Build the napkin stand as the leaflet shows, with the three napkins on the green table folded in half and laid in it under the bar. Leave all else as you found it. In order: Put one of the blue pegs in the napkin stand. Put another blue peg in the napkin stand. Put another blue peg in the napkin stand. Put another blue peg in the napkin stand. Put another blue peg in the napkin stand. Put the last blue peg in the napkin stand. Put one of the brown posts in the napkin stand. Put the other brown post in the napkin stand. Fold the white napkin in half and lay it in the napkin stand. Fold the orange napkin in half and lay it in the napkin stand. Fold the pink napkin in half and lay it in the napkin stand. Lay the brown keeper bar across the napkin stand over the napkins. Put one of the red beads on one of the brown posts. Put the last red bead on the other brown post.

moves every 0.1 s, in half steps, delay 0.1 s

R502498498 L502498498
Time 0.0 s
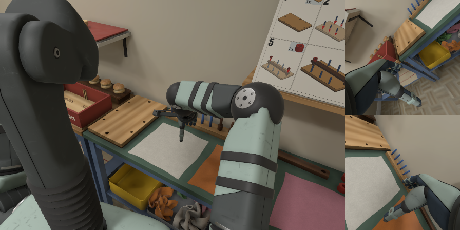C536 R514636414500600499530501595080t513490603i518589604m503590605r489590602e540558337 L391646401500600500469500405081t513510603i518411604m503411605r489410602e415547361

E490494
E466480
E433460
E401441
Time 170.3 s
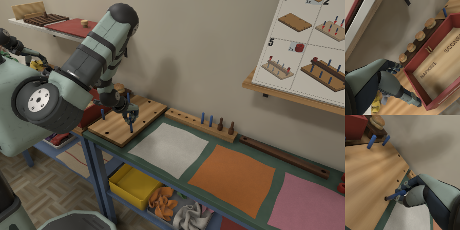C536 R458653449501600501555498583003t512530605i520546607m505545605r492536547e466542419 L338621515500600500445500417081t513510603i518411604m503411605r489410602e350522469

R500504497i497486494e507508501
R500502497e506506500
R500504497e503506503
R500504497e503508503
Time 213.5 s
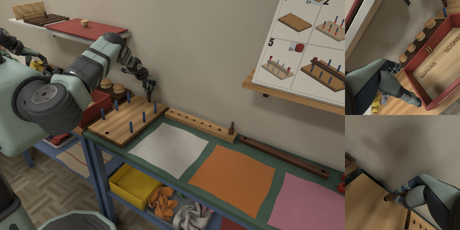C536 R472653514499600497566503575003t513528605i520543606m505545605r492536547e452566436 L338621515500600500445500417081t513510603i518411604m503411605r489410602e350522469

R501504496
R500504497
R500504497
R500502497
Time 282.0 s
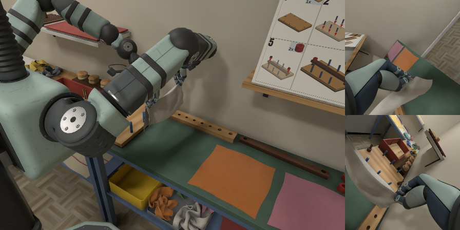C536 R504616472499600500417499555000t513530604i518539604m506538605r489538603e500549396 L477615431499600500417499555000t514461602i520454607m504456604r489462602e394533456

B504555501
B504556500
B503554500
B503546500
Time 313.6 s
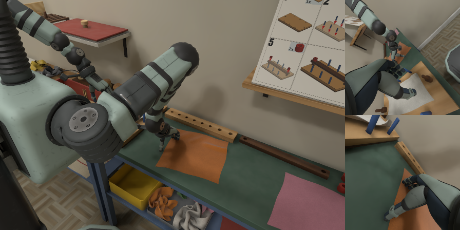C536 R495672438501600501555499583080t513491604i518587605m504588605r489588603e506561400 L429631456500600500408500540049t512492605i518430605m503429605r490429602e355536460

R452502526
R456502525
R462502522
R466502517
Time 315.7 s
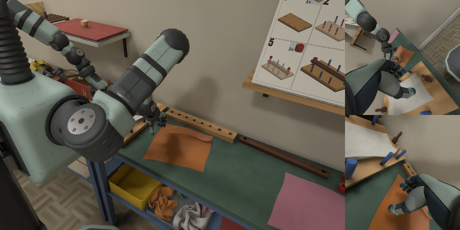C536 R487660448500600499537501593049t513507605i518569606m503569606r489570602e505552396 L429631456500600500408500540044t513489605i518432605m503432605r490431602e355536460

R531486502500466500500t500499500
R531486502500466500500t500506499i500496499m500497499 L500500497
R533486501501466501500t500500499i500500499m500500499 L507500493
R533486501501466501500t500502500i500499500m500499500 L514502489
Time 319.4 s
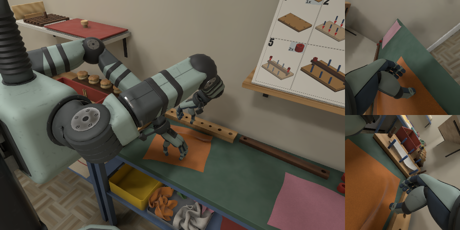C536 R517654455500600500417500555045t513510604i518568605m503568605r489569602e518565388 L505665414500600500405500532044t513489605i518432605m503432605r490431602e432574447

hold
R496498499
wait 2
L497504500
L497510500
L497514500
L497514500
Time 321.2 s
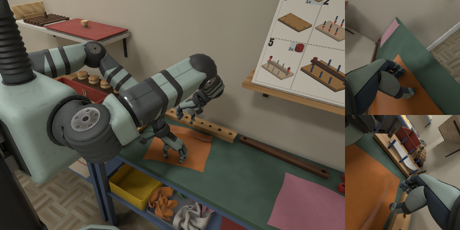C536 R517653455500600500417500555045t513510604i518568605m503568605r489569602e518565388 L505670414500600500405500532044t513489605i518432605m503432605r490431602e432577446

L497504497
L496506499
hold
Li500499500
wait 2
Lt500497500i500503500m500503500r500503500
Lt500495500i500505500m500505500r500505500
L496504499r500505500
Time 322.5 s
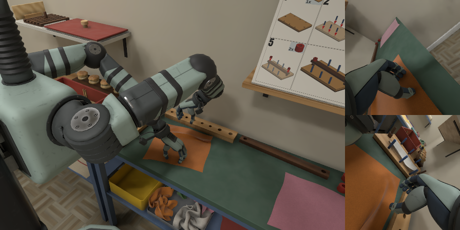C536 R517653455500600500417500555045t513510604i518568605m503568605r489569602e518565388 L505671414500600500405500532039t512489605i518437605m503438605r490440602e432578446

Lt501494500i500505500m500505500r500505500
Li500506500m500505500r500505500
Lt501494500i500506500m500505500r500505500
Lt500494500i500502500m500505500r500505500
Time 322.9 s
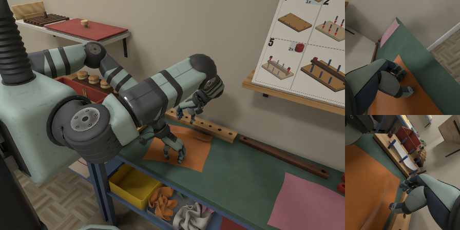C536 R517653455500600500417500555045t513510604i518568605m503568605r489569602e518565388 L505670414501600500405501532032t512485605i518439606m503443605r490446602e432578446

Lt500493499i500502499m500505500r500505500
Lt500493499m500505500r500505500
Lt500493500m500505500r500505500
Lt500498500i500501500m500506500r500505500
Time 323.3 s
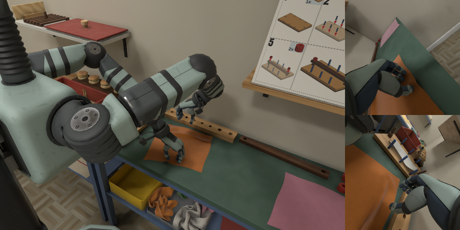C536 R517653455500600500417500555045t513510604i518568605m503568605r489569602e518565388 L505670414500600500405500532025t512482605i517439605m503448606r490452602e432578446

Lr500505500
Lt501488497i500505499m501503498r500498500
Lt502478494i500511497m501505497
Lt503470490i500515496m501507496
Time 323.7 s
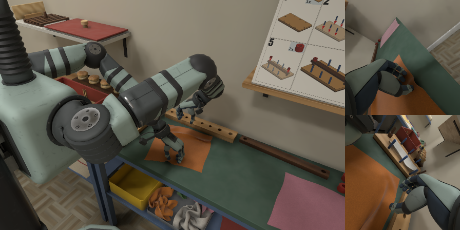C536 R517653455500600500417500555045t513510604i518568605m503568605r489569602e518565388 L505671414500600501405500532014t513476604i517444604m504453604r490453602e432577446

L500502500t503476491
Lt502487495i500507499m500505499r500501500
L497502500i499507498m500505499r500502500
Lt501488495i499508498m500506499r500503500
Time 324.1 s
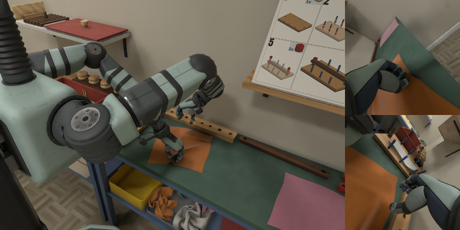C536 R517653455500600500417500555045t513510604i518568605m503568605r489569602e518565388 L505671414500600500405500532000t514463601i518450604m504456603r490452602e432578446

Lt501487494i499509497m500506498r500503500
Lt501486494m500507498r500503500
Li500510497r500503500
hold
L494506500t502485493i500511496m501507497
Lt501484493m501508497r500501500
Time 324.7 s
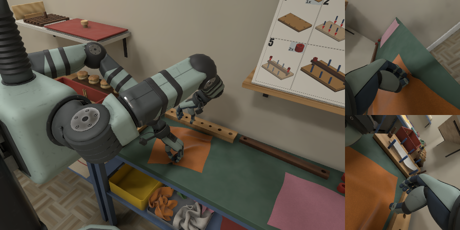C536 R517653455500600500417500555045t513510604i518568605m503568605r489569602e518565388 L505671414501600500405500532000t514463601i517451604m503457604r489457602e432578446

L494506500
L494504500r500501500
Lt501484492i500512496r500501500
L494506500499498501500
L493504499t501483492i499512495r500501500
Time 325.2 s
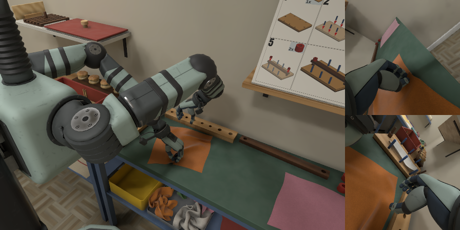C536 R517653455500600500417500555045t513510604i518568605m503568605r489569602e518565388 L506671414501600500405500532000t515463602i518451605m505458605r489458602e432578446

Li499512495m499508497
hold
Lr500501500
Lt501482491i499513495m501508496
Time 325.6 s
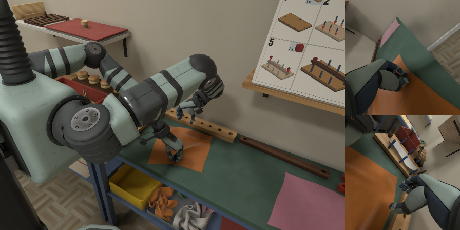C536 R517653455500600500417500555045t513510604i518568605m503568605r489569602e518565388 L505671414500600500405500531000t515462602i518450605m502459605r489459603e432578446

Lr500501500
L497498500500500500500
L494498500r500501500
L491498497i500514495e494510509
L489494497500502500500i500515494e492506511
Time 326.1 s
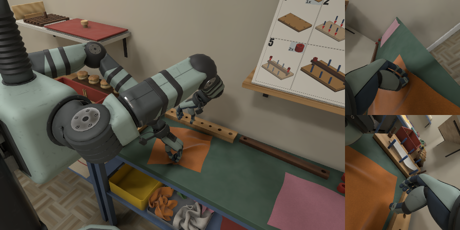C536 R517654455500600500417500555045t513510604i518568605m503568605r489569602e518565388 L505670414500600500405500531000t514458601i517450605m503465602r489460603e432578447

L483492497500504500500r500501500e489502514
L482492499500506500500t501486493m501502500e490500513
L479496499500508500500
L477496500500510500500
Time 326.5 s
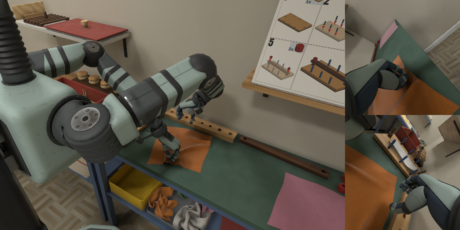C536 R517653455500600500417500555045t513510604i518568605m503568605r489569602e518565388 L501669414500600500407500536000t515455600i518453604m504467602r489461603e429577450

L476498499500510500500
L480498500500508500500
L490498499
hold
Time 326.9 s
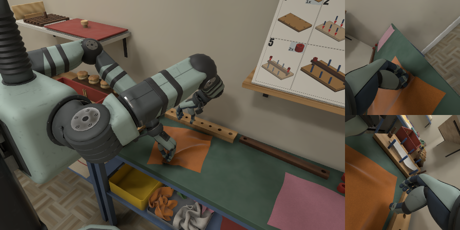C536 R517653455500600500417500555045t513510604i518568605m503568605r489569602e518565388 L498669414500600500409500541000t515456600i518452605m504467602r489461603e428576452

L497498500
L497498500
L497496500t501491495i499512495m500499500r500499500
L494494500500504500500t499500500i499506498m499493502r500495500
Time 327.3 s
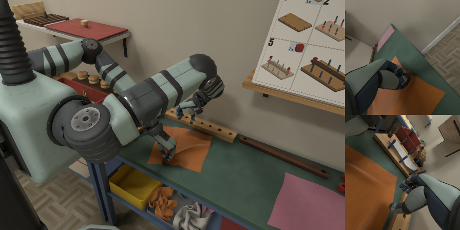C536 R517653455500600500417500555045t513510604i518568605m503568605r489569602e518565388 L498669414500600500409500541000t515456600i518452605m504467601r489461603e428576452

L492490500500506500500t498512504i499499500m500487504r500491500
L492486500500508500500t498517504i499497500m500483504r500489500
L490482502501510499500t498516504m499488503r500491500
L487480502501512499500i500498500m499491501
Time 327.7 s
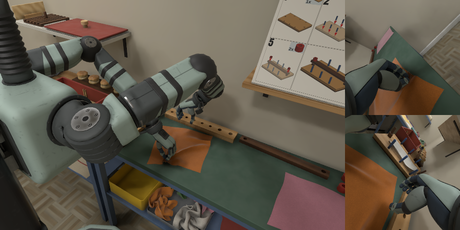C536 R517653455500600500417500555045t513510604i518568605m503568605r489569602e518565388 L496666414500600500411500546005t513469603i518450605m504453605r489450602e427573453

L480484500500512500500
L469488500500510500500
L460494498500508500500
L459500499500506500500
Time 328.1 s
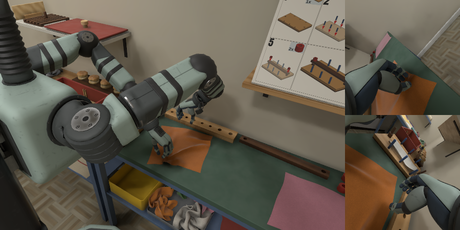C536 R517653455500600500417500555045t513510604i518568605m503568605r489569602e518565388 L490664414500600500415500553011t512473604i518449605m503449605r489448602e424570455

L465508499500504500500
L473514499
L482518499499502501500
L492518500
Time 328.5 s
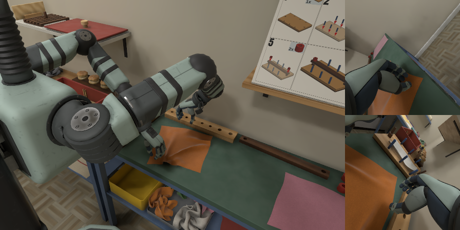C536 R517653455500600500417500555045t513510604i518568605m503568605r489569602e518565388 L485667414500600500417500555011t512473604i518449605m503449605r489448602e422571457

L496516501
L496512499
L496506499
hold
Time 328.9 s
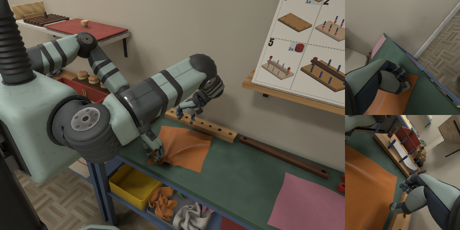C536 R517654455500600500417500555045t513510604i518568605m503568605r489569602e518565388 L484670414499600500417500555011t512473604i518449605m503449605r489448602e422573457

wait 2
L497500500
L497502500
L499504499
hold
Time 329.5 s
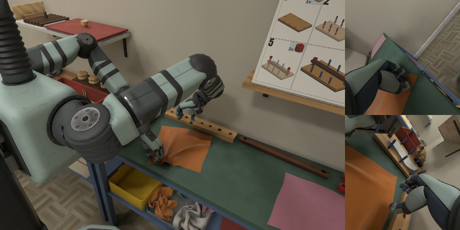C536 R517653455500600500417500555045t513510604i518568605m503568605r489569602e518565388 L484670414499600500417500555011t512473604i518449605m503449605r489448602e422573457

L497500500
L497500500
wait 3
L493500502
L489502506
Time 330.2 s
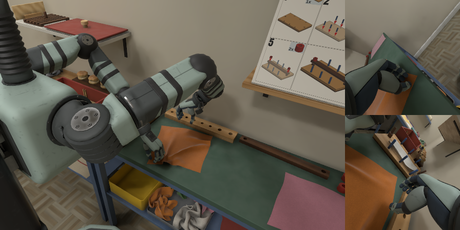C536 R517653455500600500417500555045t513510604i518568605m503568605r489569602e518565388 L484671414500600500417500555011t512472604i518448605m503449605r489448602e422573457

L483504509
L476504513i500501500
L466504517
L462504519i500505499
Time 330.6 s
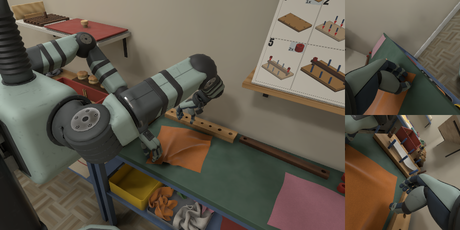C536 R517653455500600500417500555045t513510604i518568605m503568605r489569602e518565388 L480671416500600500417500555013t512473604i518444606m503449605r489448602e419573460

L461504520i499506499
L462504522i499507498
L463504520i499508498
L465504519
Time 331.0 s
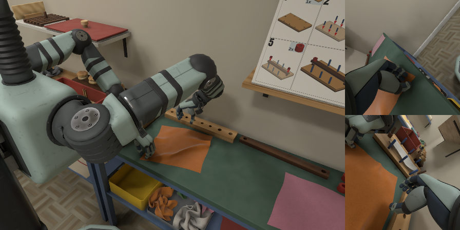C536 R517653455500600500417500555045t513510604i518568605m503568605r489569602e518565388 L473671421500600500417500555012t512473604i517447605m503449605r489448602e414571464

L471502516i500506499
L475502512
L480502509500500500500
L485502507
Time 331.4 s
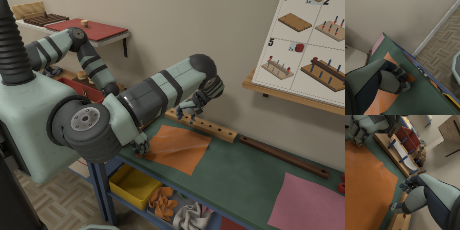C536 R517653455500600500417500555045t513510604i518568605m503568605r489569602e518565388 L469671423500600500417500555010t512473604i517451605m503449605r489448602e410570466

L489502506i501501500m500500501
hold
Li500497500
Li500497500
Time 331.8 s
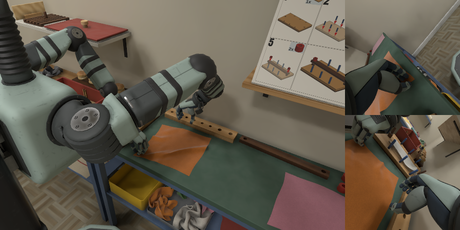C536 R517653455500600500417500555045t513510604i518568605m503568605r489569602e518565388 L468671424500600500417501555010t512473604i518452605m503447606r489448602e410570466

hold
L497498500i500498501
L497492500
L500484497
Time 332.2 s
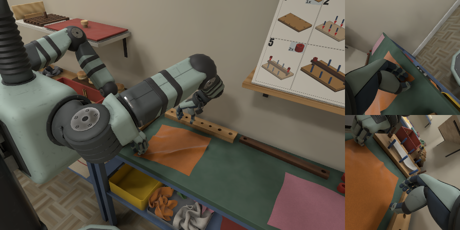C536 R517654455500600500417500555045t513510604i518568605m503568605r489569602e518565388 L468670424500600500417500555012t512473604i518448606m503448606r489448602e410569466

L503476494m500500499
L501482496
hold
L499498499
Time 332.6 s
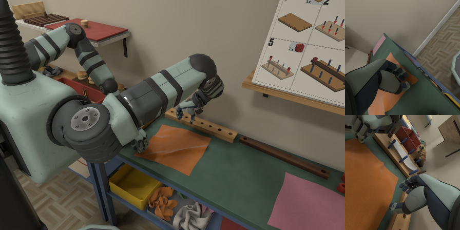C536 R517653455500600500417500555045t513510604i518568605m503568605r489569602e518565388 L468667423500600500417500555012t512473604i518448606m503448605r489448602e410567466

hold
Rt500499500i500501500m500501500r500501500 L499498499t500502500i500499499m500498500r500498500
Rt500495500i500505500m500505500r500504500 L508490494t500506500i500495499m500495500r500495500
Rt500492500i500508500m500508500r500508500 L521482490500498500500t500509500i500492500m500492500r500492500
R499502499t500489500i500510500m500510500r500510500 L530484487500496500500t500511500i500489500m500490500r500490500
R499506499500498500500i500508500m500508500r500508500 L534492485500494500500t500511500i500489500m500489500r500489500
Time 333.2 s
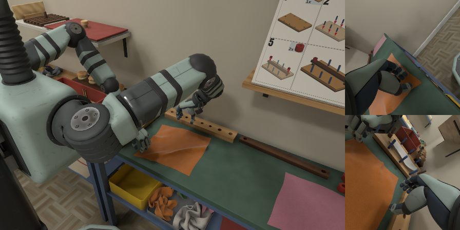C536 R517653455500600500417500555056t513505604i518574605m503574605r489575602e518565388 L472665422500600500416500554024t512479604i518442605m503442605r489442602e412565464

R497510500500496500500 L537496485500494500500t500511500i500489500m500489500r500489500
R497514503500494500500 L535498487501494499500t501512500i500489500m500489500r500489500
R497518503500494500500 L535498487t501512500i500489500m500489500r500489500
R496522501500494500500 L535498487500496500500t500511500i500489500m500489500r500489500
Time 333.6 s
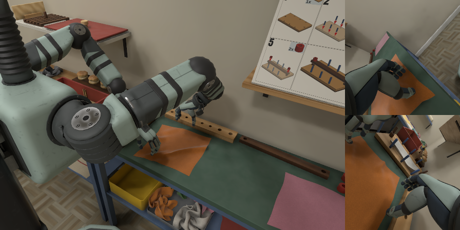C536 R517657456500600500415500552069t513498604i518580605m503580605r489581602e518569390 L480664419500600500414500551052t512493604i518429605m503429605r489428603e418566460

R497522503501492499500 L534498485500494500500
R497524503501492499500 L534498485500494500500t500504500
R497526503500494500500 L534496485500494500500
R499526501500496500500 L534498485e521518484
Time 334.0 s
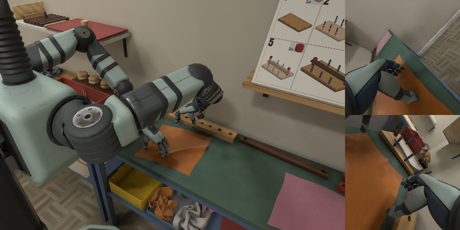C536 R517662456500600500412500548069t513498604i518580605m503580605r489581602e517575392 L488664416500600500412500547070t512502604i518420605m503420605r489419603e423568455

R497526500 L530508490501496499500
R496524499 L521516493
R496522499 L510522496500498500500
R497516500 L500522497
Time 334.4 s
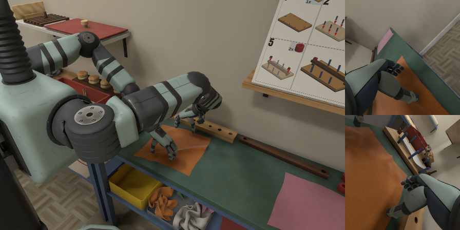C536 R517668457500600500411500546069t513498604i518580605m503580605r489581602e516581393 L495666414500600500411500545070t513502604i518419605m503419605r489419603e427572452

R499512499 L497516500
R499506499 L499512499
R496504499
hold
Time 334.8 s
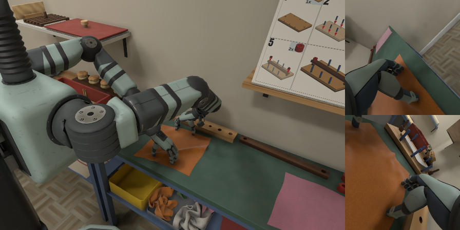C536 R517671457500600500411500546069t513498604i518580605m503580605r489581602e516583394 L495670414499600500411499545070t513502604i518419605m503419605r489419603e428575452

L497498500
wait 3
R497498497 L497500500
R497502497 L497504500
R497504497 L497506500
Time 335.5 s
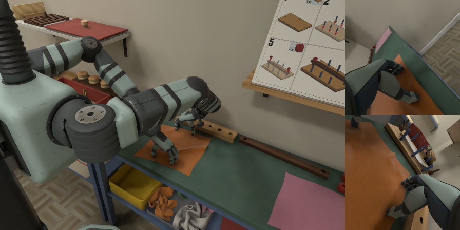C536 R517671457500600500411500546069t513498604i518580605m503580605r489581602e516583394 L495670414499600500411500545070t513502604i518419605m503419605r489419603e428575452

R496506499 L499506499
L497508500
R497506497
Rm500501501 Lm501499501
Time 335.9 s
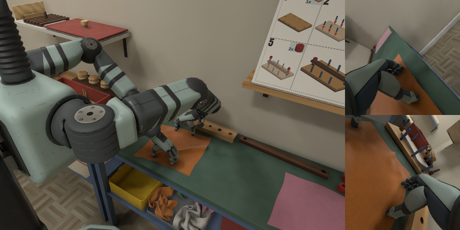C536 R517672457500600501411499546070t513498604i518580605m503580605r489581602e516584394 L495671414500600500411500545070t513502604i518420605m503420604r489419603e428576452

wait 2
R497508497t500504500i500496500m500496500r500496500 L496508499t500496500i500504500m500504501r500502500
Rt500506500i500495500m500495500r500495500 Lt500494500i500506500m500506501r500504500
Ri500495500m500495500r500495500 L496506499
Rt500508500i500494500m500494500r500495500 Lt500493500i500506500r500504500
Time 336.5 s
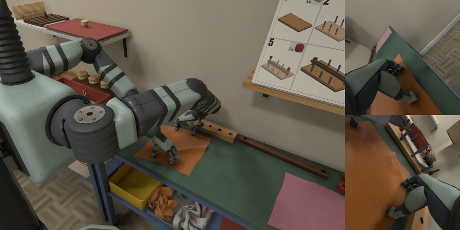C536 R517672457500600501411499546066t513498604i518577605m503579605r489576602e516584394 L495671414501600500410501545064t513500604i518425605m503421605r489422603e428576452

Rt500503500i500494500r500495500 L494508500t500493500i500506500r500504500
R497506497i500494500r500495500 Lt500493500i500506500m500505500r500504500
Ri500494500m500495500r500495500 Lt500493500i500505500r500504500
Ri500494501m500495501r500495500 Li500505500m500501500r500504500
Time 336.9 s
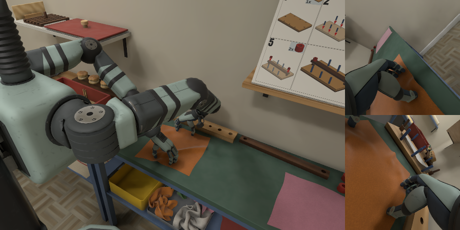C536 R517672457500600501411499546062t513500604i518574605m503576605r489570602e516584394 L495671414501600500410501545058t513496604i518430605m503422605r489427603e428576452

R499508496m500495501r500495500 Lt500493500i500505500r500505500
Ri500494500r500495500 Lr500505500
Ri500496500m500495500r500495500 Lt500493500i500505500r500505500
Rr500495500 Lr500505500
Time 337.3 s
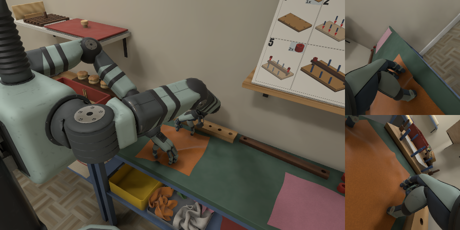C536 R516672457499600501411499546059t513501604i518571605m503574605r489564602e516585394 L495671414501600500410501545056t512494604i518430605m503421605r489433603e428576452

R501508496497500497500i500495500m500495500r500495500 Lr500505500
Rr500495500 Lt500494500i500501500r500506500
Rr500495500 L496506501r500506500
R503508494m500495500r500495500 Lt500494500r500506500
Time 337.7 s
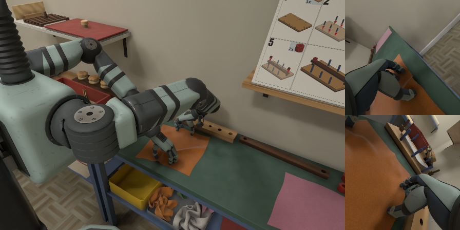C536 R516671457500600501411499546058t513501604i518570606m503573605r489558602e515585394 L495671414500600500410500545054t512492604i518430605m503421605r489439603e428575452

Rr500495500 L497508500t500494500i500501500m500501500r500506500
Rr500495500 Lr500506500
Rm500495500r500495500 Lt500496500i500502500r500497500
Rr500495500 Lt501486499i500508500m500505501r500486500
